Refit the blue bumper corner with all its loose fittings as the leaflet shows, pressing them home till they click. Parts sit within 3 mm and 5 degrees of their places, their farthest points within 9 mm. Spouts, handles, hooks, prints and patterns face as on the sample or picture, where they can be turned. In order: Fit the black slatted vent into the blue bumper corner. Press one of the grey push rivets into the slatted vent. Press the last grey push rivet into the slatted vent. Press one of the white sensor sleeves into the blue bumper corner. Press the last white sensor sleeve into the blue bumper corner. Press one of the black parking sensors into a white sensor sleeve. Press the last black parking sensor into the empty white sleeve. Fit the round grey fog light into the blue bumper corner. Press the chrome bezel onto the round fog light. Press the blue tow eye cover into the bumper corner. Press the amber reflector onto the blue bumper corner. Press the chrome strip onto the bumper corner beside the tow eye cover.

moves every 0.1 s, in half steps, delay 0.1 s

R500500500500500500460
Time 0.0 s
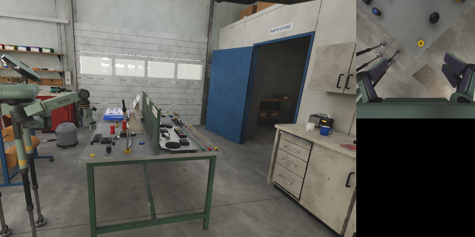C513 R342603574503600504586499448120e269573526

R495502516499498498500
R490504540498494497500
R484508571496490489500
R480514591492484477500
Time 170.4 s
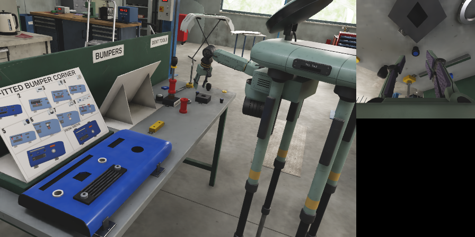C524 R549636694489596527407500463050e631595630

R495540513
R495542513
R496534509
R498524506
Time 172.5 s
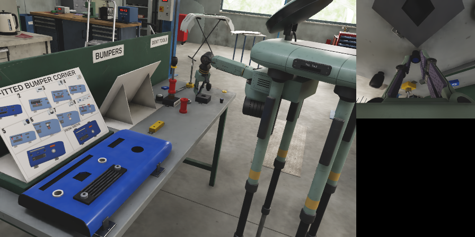C524 R548647698489596528407500464023e630600631

R481436453504492500500e507474494
R470436427507488499500
R459442407508484501500
R455454395506482502500
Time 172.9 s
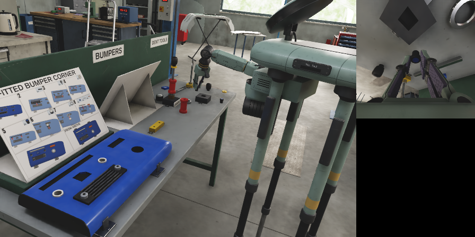C524 R544634688488595530409502459023e631595630

R453462389502482501500
R452468387498480499500
R450474386496478500500
R449476383496478500500
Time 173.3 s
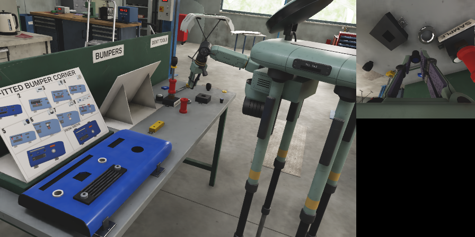C524 R535626666483593532415502447023e631589629

R451478384496478498500e466486508
R450482381496476498500
R450484381496476498500
R450486381496476500500
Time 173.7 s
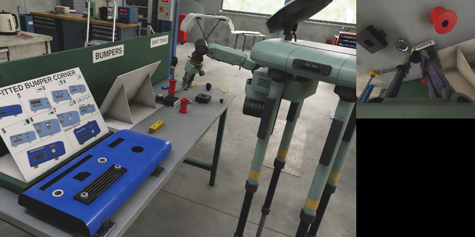C524 R524621641479594527425502434023e625585630

R450486381496474500500
R449488383496474500500
R451490384496474500500
R450490381496472500500
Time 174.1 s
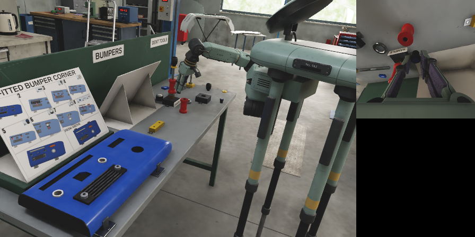C524 R514618616475595521438501422023e613581631

R451490380497472501500
R450492381497472501500
R451494384497474501500
R453494385496474500500
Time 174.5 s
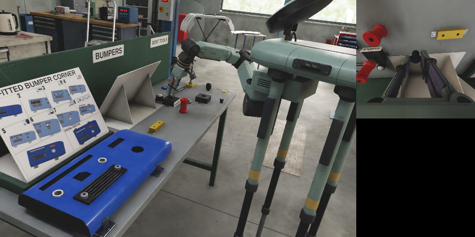C524 R503616591472595514455499411023e595576630

R452492382497472503500e406490476
R452492382497472503500e391518476
R452494382497472503500e388520468
R453496385497474501500e399504458
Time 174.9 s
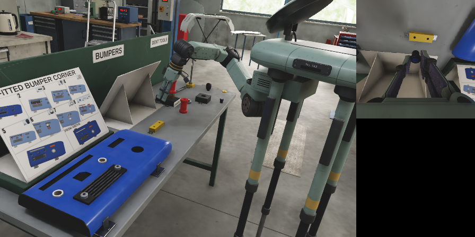C524 R493614566469595506473497404023e574575625

R452494382499474502500
R451494378498474504500
R454494383498474504500e411508439
R455494386498474504500e407526433
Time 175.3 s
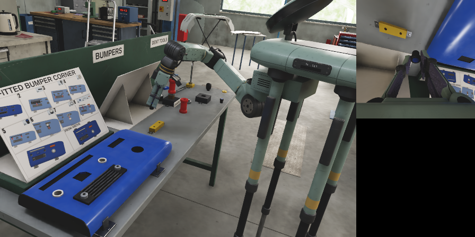C524 R483613541468595499492496400023e553574614

R454496383498476504500e414520425
R452498382498476504500
R454496383498476506500
R455496386498478506500
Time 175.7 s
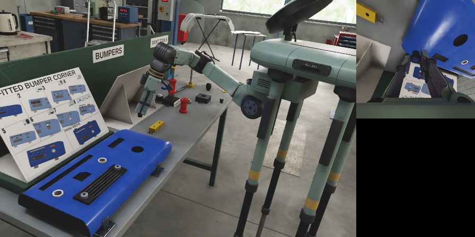C524 R473613516467594492511496401023e534577598

R454498381498478506500
R454500381500480506500
R455502384500480504500
R454506383502480501500
